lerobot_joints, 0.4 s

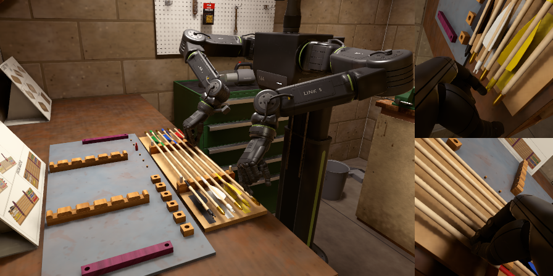R joints 97 4 -119 100 52 -69 111, 486 65 48, 1 0 -100, 100 0 1, 0, tips 13 35 104, 19 40 105, 5 35 102, -9 36 47, -18 35 43. L joints 98 76 -116 110 50 -67 40, 473 439 71, -21 40 -89, -98 -7 19, 26, tips 12 -13 105, 13 -66 105, 5 -37 62, -8 -34 56, -18 -32 50. Torso joints 779. Base. Camera 867 956 445, -41 -84 -36, -90 43 1
{"right_j1.pos": 97.3, "right_j2.pos": 3.7, "right_j3.pos": -119.0, "right_j4.pos": 100.0, "right_j5.pos": 52.5, "right_j6.pos": -69.2, "right_j7.pos": 111.4, "right_grip.pos": 0, "right_thumb_x.pos": 13.0, "right_thumb_y.pos": 34.6, "right_thumb_z.pos": 103.9, "right_index_x.pos": 19.2, "right_index_y.pos": 39.5, "right_index_z.pos": 104.7, "right_middle_x.pos": 5.0, "right_middle_y.pos": 35.3, "right_middle_z.pos": 101.9, "right_ring_x.pos": -8.5, "right_ring_y.pos": 36.2, "right_ring_z.pos": 47.4, "right_little_x.pos": -18.4, "right_little_y.pos": 35.4, "right_little_z.pos": 43.3, "left_j1.pos": 98.2, "left_j2.pos": 76.3, "left_j3.pos": -115.5, "left_j4.pos": 109.8, "left_j5.pos": 50.1, "left_j6.pos": -67.1, "left_j7.pos": 39.8, "left_grip.pos": 32, "left_thumb_x.pos": 12.0, "left_thumb_y.pos": -12.8, "left_thumb_z.pos": 104.5, "left_index_x.pos": 12.7, "left_index_y.pos": -65.6, "left_index_z.pos": 105.2, "left_middle_x.pos": 4.8, "left_middle_y.pos": -36.7, "left_middle_z.pos": 62.4, "left_ring_x.pos": -7.9, "left_ring_y.pos": -33.8, "left_ring_z.pos": 55.6, "left_little_x.pos": -18.3, "left_little_y.pos": -32.3, "left_little_z.pos": 50.1, "t1.pos": 778.7, "forward.pos": 0.0, "left.pos": 0.0, "turn_left.pos": 0.0}

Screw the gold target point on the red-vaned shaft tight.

{"right_j1.pos": 95.7, "right_j2.pos": 3.2, "right_j3.pos": -120.0, "right_j4.pos": 98.9, "right_j5.pos": 51.4, "right_j6.pos": -68.4, "right_j7.pos": 111.9, "right_grip.pos": 0, "right_thumb_x.pos": 14.7, "right_thumb_y.pos": 53.4, "right_thumb_z.pos": 95.8, "right_index_x.pos": 16.6, "right_index_y.pos": 30.9, "right_index_z.pos": 101.0, "right_middle_x.pos": 3.7, "right_middle_y.pos": 31.7, "right_middle_z.pos": 100.9, "right_ring_x.pos": -8.6, "right_ring_y.pos": 36.3, "right_ring_z.pos": 47.1, "right_little_x.pos": -17.9, "right_little_y.pos": 34.6, "right_little_z.pos": 43.9, "left_j1.pos": 99.3, "left_j2.pos": 73.5, "left_j3.pos": -112.6, "left_j4.pos": 97.7, "left_j5.pos": 74.1, "left_j6.pos": -69.9, "left_j7.pos": 25.3, "left_grip.pos": 32, "left_thumb_x.pos": 12.1, "left_thumb_y.pos": -12.9, "left_thumb_z.pos": 104.5, "left_index_x.pos": 12.7, "left_index_y.pos": -65.2, "left_index_z.pos": 105.1, "left_middle_x.pos": 4.7, "left_middle_y.pos": -36.7, "left_middle_z.pos": 62.5, "left_ring_x.pos": -7.9, "left_ring_y.pos": -33.8, "left_ring_z.pos": 54.9, "left_little_x.pos": -18.1, "left_little_y.pos": -32.4, "left_little_z.pos": 49.8, "t1.pos": 777.5, "forward.pos": 0.1, "left.pos": 0.2, "turn_left.pos": 0.0}
